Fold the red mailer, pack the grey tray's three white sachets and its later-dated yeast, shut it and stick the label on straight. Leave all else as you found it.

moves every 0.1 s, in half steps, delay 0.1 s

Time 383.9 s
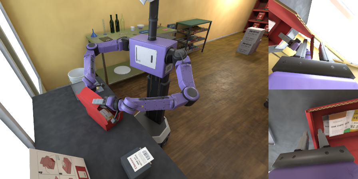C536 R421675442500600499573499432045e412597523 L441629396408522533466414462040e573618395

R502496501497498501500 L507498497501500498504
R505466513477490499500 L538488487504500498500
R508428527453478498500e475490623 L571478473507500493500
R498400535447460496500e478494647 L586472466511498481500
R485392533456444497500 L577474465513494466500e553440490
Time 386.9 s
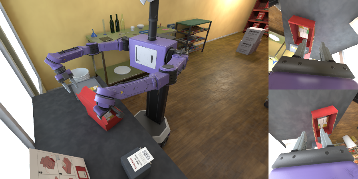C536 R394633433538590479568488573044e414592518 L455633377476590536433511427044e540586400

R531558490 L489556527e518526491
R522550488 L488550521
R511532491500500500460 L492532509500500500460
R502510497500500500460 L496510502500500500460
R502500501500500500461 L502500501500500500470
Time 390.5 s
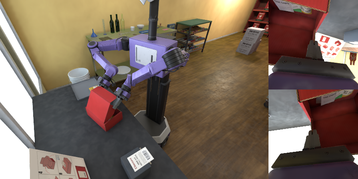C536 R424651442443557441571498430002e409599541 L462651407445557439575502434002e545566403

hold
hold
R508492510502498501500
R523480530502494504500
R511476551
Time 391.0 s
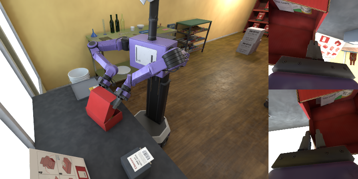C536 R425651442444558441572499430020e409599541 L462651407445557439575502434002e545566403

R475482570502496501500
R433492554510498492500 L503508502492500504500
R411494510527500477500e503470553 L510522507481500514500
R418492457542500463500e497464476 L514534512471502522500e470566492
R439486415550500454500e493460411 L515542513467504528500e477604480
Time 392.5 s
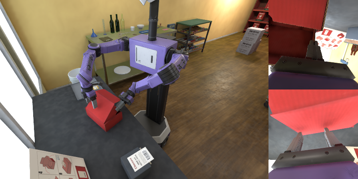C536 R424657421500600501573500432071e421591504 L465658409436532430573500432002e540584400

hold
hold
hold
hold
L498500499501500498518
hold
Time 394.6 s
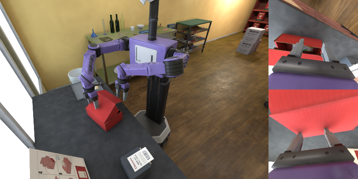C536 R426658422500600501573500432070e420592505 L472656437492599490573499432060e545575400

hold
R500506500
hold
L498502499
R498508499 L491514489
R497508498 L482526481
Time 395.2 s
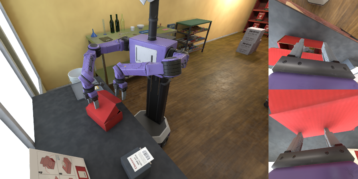C536 R426658422500600501573500432070e420592505 L471655438494600494573500432060e543576400

L476538474
L474542471
L472540469e486534500
R497508501 L469534467e484534502
L465526462e486528503
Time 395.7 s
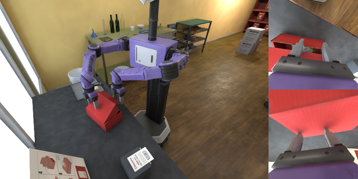C536 R425658421500600500573500432070e421592504 L466663433494600494573500432060e540580401

L464518461e488522504
L471508468
hold
R504520508
R506524509
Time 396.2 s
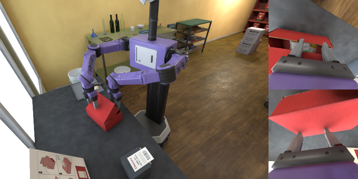C536 R425658421500600500573500432070e421592504 L461667427495600494573500432060e538585401

R508530513
R508536513
R510542514501498498500
R508544513
hold
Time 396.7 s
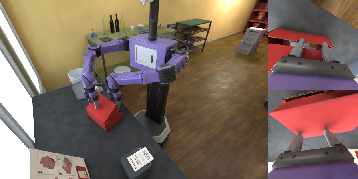C536 R427660423500600500573500432070e420592505 L461667427495600494573499432060e538585401

hold
hold
hold
hold
hold
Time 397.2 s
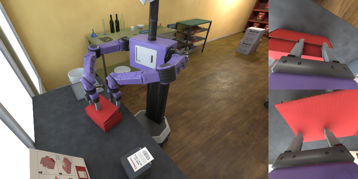C536 R427663423500600500573500432070e420594506 L461666427494600494573500432060e538585401

hold
L532476502497502501500
R501506503 L567456504493508500500
R501510503 L595442484483526500500e582450471
R502516504 L602444460471544500500e594454472
R502520504 L600450434462556499500e605466472
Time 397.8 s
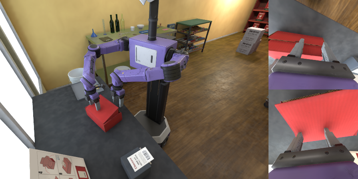C536 R427664423500600500573500432070e420594506 L469661427493599490569498428060e545579399

R502522504 L593456418460560499500e615478476
R502524504 L584470404458562498500e621498478
R501524503 L573482392458562498500e625514483
R501522503 L564494384458562498500e628530489
R499520502 L557498379457560500500
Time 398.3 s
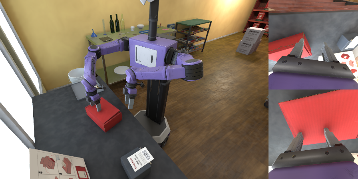C536 R427667424500600500573500432070e420596506 L488652410483593468534474409060e569576393

R499516502 L555502378457560500500
L554502377458560501500
L552504376460560499500
R496504502500498500500 L552504376460560499500
R489476505499490502500 L551504378458560498500
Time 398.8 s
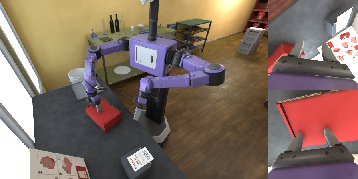C536 R428669424500600500573500432071e420596506 L499652384465581453494448415060e598585395

R483446508496478502500e487482523 L553504379457560500490
R476434508492458504500e480480533 L551502380458560501500
R476444508488440507500e479492534 L551502385461558500500
R475464505487434508500e481500535 L547500394464554500500
R474474502488436507500e483504532 L542502405468548500500
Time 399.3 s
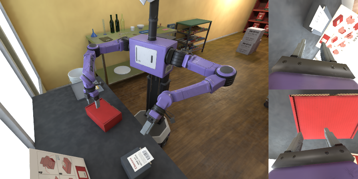C536 R424660425498600496586500449071e417594510 L510654358443566452462427444050e619593406

R474478502488438507500e484506530 L533500419470540502500
R473474504487434508500e484506535 L522498445479526503500
R473470504484426509524e484510538
R471468504484422509500e485510540
R468468505484420509500e487512542 L500496500
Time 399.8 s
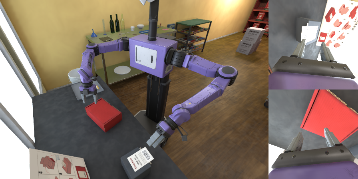C536 R419654425497599485600502496072e414595518 L517654343430558457451418469050e622595408

R468470505484418509500e489514538
R469470503484418509500e490514532
R471468504483418510500e492510530
R472470505484424509500e493508524
R481478504490448508500e497508512
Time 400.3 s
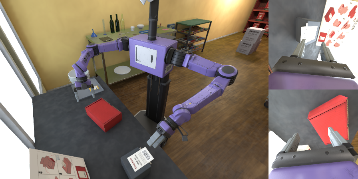C536 R412648426503596473585511552094e411598525 L517654343430557457451418470050e622594408

R489490502495474504500e499506509
hold
hold
hold
hold
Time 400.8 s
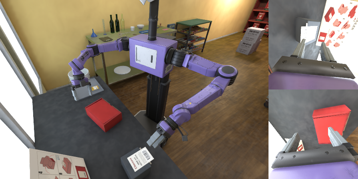C536 R410645427507595470570517569094e411598527 L517654343430557457451418470050e622594408

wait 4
L498532499
L493562496
L488576492
L485562487500502500500
L482542488
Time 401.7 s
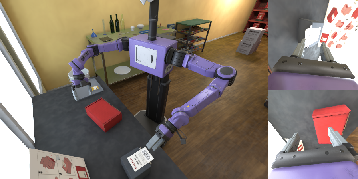C536 R410645427507595470570517569094e411598527 L516661342430557457451418470050e618594406

L481526489
L487514494
hold
L498502499
L500500500500500500460
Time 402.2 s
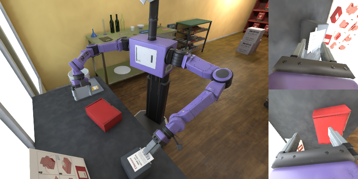C536 R410645427507595470570517569094e411598527 L512668340430557457451418470050e613595402

L500500500500500500460
L500500500500500500460
L500500500500500500480
L500500500
hold
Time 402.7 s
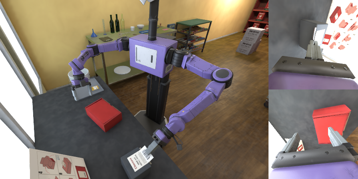C536 R410645427507595470570517569094e411598527 L512666340429556457452417471000e613595402

L503506502
L503474502
L500438500e517478511
L492402497
L486392496
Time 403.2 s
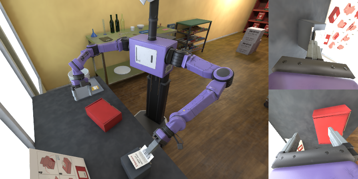C536 R410645427507595470570517569094e411598527 L512663339430557457452418470000e614593403

L480390494
L481396489
L484428492
L492462494
hold
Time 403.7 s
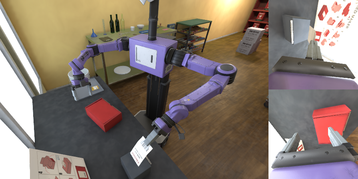C536 R410645427507595470570517569094e411598527 L509641338430557457451418470000e617589404

L500496500
hold
hold
L472502534500496500500
L444506569500494500500
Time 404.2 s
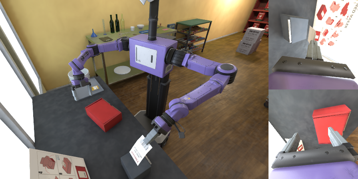C536 R410645427507595470570517569094e411598527 L509639338430557458451418470000e617589404

L420508598500492500500
L413508605500492500500
L413506605500490500500
L415508605500490500500e434492465
L415508605500490500500
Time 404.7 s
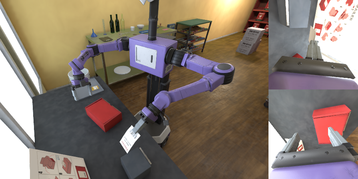C536 R410645427507595470570517569094e411598527 L494641356433558454452418468000e610586400

L414508606502490501500
L414508606501492503500
L414508606502492501500
L414508606500492500500
L415506605500490500500
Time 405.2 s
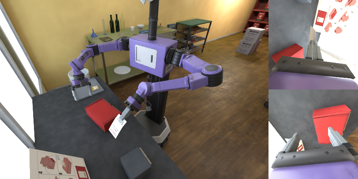C536 R410645427507595470570517569094e411598527 L476643378436558449455418465000e590584393

L415508605500490500500e362502497
L415508605500490500500e363506507
L414508606500492500500e360514519
L414506606500492500500
L414508606500492500500
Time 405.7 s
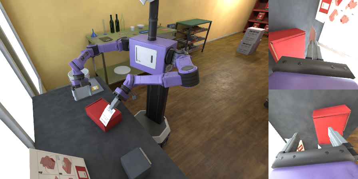C536 R410645427507595470570517569094e411599527 L458644400440558445457418461000e561584393

L417508606500492500500e372514551
L421508599500492500500e384516557
L431506588502492501500e400520558
L455504559
L477500530
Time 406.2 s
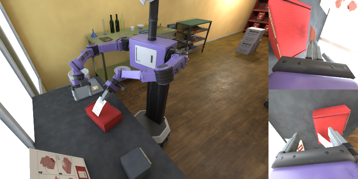C536 R410645427507595470570517569094e411599527 L441646422443558441459418459000e534587404

hold
hold
hold
hold
hold
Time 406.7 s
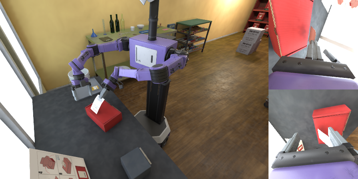C536 R410645427507595470570517569094e411598527 L438646425444558441460418458000e530588407

L502508501
R505504496501500503460 L506518502
R528526476504500515460 L505522503
R556550453508502527460 L505522503
R575570435510504538460e532506413 L509528508
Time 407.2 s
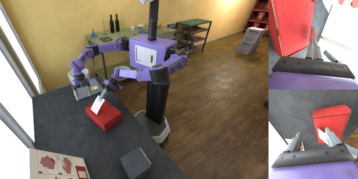C536 R411646426505595470570518569061e411598526 L438648426444558441460418458000e529589407

R580576431509506540460e543514401 L519538515
R564580444507504533478e542524415 L523550523
R543578464504502522500e535528441 L522556524
R521568483e522526467 L517560521
R508556496e512524486 L512558518
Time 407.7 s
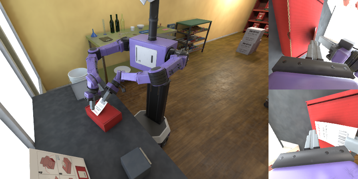C536 R425662413481595477566530569000e419601508 L442657429444558441460418458000e528593408

R501534498501500503500 L508542510
hold
hold
L503502502500500500500
hold
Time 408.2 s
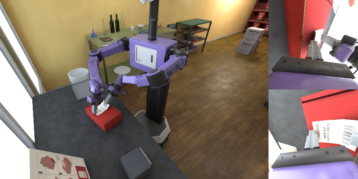C536 R426668413478595478565531569000e420604506 L443665431444557441461418458000e527597409

hold
hold
L500500500500500500500
hold
hold
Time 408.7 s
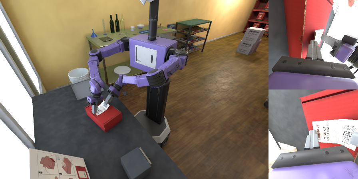C536 R426668413478595478565531569000e420604506 L443665431443557440461418459000e527597409

hold
L498500499
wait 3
L498500499500500500514
hold
hold
L500500500
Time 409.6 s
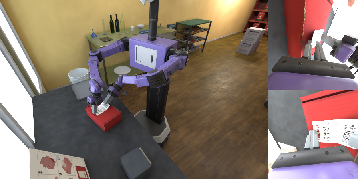C536 R426668413478595478565531569000e420604506 L443665431443556440461417459014e527597409

L505500503
L523498523501500498500
L543498543
L552510555e498516503
L544530546
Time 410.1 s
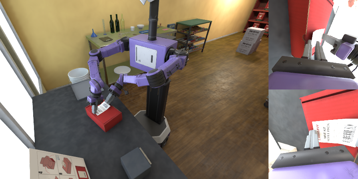C536 R426668413478595478565531569000e420604506 L447665434443557440461418459014e526597409

L522554522
R502510504 L498564499
R518510519 L492550490
R535510538
R549512552501500498500e483500529
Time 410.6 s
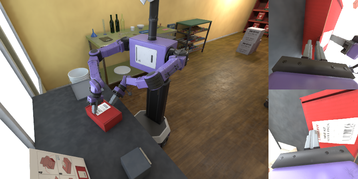C536 R426668413478595477565532569000e420604507 L451674439444557440461418459014e525603412

R554512560e482506534 L497504498
R555512561
R555512561
R555512561
R551512556
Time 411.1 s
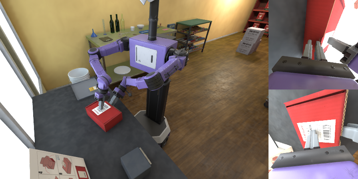C536 R437668424477594476565533568000e416603513 L451675439444557440461418459014e525603412

R537512542e495502511
Re498506506
hold
hold
hold
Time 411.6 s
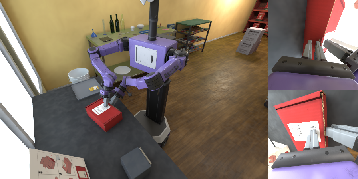C536 R443669431477594476565533568000e415602516 L451675439444557440460418459014e525603412

R503502507
R498466513505502496500
R489428527504506493540e487464523 L503498499
R466404547503516492540e476454554 L526486515504500498500
R449410572503526488540e471456579 L554470527507498497500e521494480
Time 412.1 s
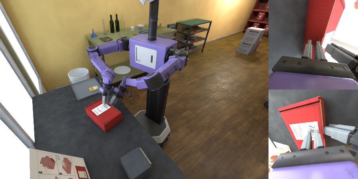C536 R442662433479595478567530567028e414600517 L451675439444557440460418459014e525603412

R437422590506532484540e473458598 L572454507516492494500e544478460
R431430598507536483540e477462605 L576444474527486489500e571460441
R429432599507536483513e484466610 L573440441533482486500e596446429
R433438592506534484500e492472605 L574438429537482484540e615444430
R454454565503524488500 L575438425537482484540e628448439
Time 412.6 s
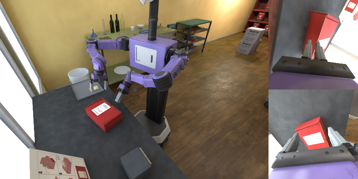C536 R429646452485598485584520550094e409591537 L465665436452570447459428444014e535597403

R475474537 L575434425537482484540e636452449
L573436424537480484540e638460460
L572436421537480484535e636462473
L572436421537480484500e630468486
L570438429535482487500e618476497
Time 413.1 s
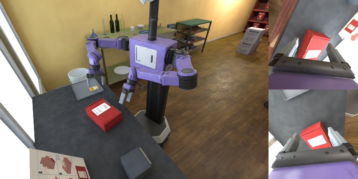C536 R424642458488598487589516544094e409589546 L481651419467587463461451422094e563588392

L550454451526488491500
hold
hold
hold
hold
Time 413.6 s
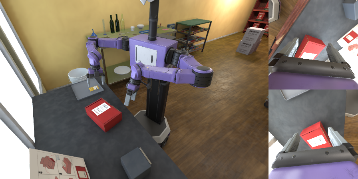C536 R424642458488598487589516544094e409589546 L489644412474593473464465414094e579584392

hold
hold
hold
L501502498
R500500500
hold
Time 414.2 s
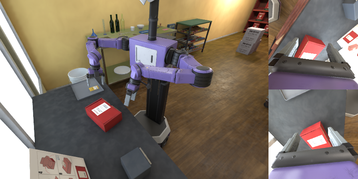C536 R424642458488598487589516544094e409589546 L489644412474593473464465414094e579584392

hold
hold
hold
hold
hold
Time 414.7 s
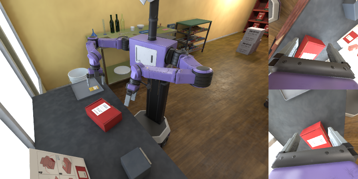C536 R424642458488598487589516544094e409589546 L489644411474593473464465414094e579585392

hold
hold
hold
hold
hold
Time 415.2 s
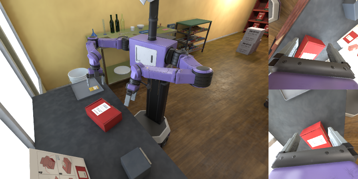C536 R424642458488598487589516544094e409589546 L489644411474593473464465414094e579585392

done
